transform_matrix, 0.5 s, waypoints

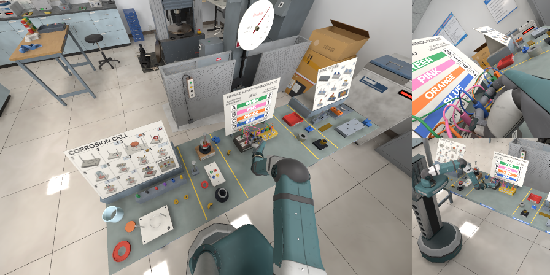R 478 591 89, 1 98 -20, 100 -1 4, 2, tips 18 34 106, 18 57 108, 7 45 63. Base. Head 65 55. Camera -30 238 848, 24 52 -82, 91 -42 0
matrix: -0.034 0.999 0.012 0.478 0.198 -0.005 0.980 0.591 0.980 0.036 -0.198 0.089; gripper: 0.002; thumb: 0.018 0.034 0.106; index: 0.018 0.057 0.108; middle: 0.007 0.045 0.063
base: 0.000 0.000 0.000
head: 1.135 0.960

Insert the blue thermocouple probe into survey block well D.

matrix: -0.032 0.999 0.012 0.477 0.200 -0.006 0.980 0.590 0.979 0.034 -0.200 0.066; gripper: 0.000; thumb: 0.020 0.050 0.097; index: 0.022 0.041 0.098
